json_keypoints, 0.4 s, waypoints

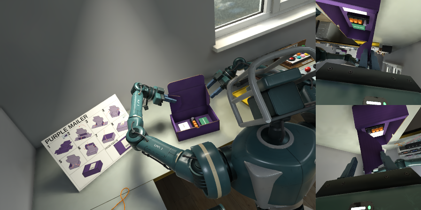R 547 -2 973, 1 82 -57, -100 0 0, 68. L 570 195 971, -8 -82 -57, 99 -10 1, 7. Base. Camera -367 358 1698, 79 -6 -61, -22 -96 -19
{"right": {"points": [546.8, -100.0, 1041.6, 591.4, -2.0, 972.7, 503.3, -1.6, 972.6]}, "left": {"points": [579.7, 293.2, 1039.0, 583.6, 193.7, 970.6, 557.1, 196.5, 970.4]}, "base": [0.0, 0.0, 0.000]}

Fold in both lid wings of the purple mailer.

{"right": {"points": [541.5, -91.0, 1041.5, 586.8, 5.5, 973.5, 506.8, 8.8, 971.9]}, "left": {"points": [579.6, 292.5, 1038.9, 582.7, 193.1, 970.6, 558.0, 195.6, 970.4]}, "base": [-0.1, 0.1, 0.000]}
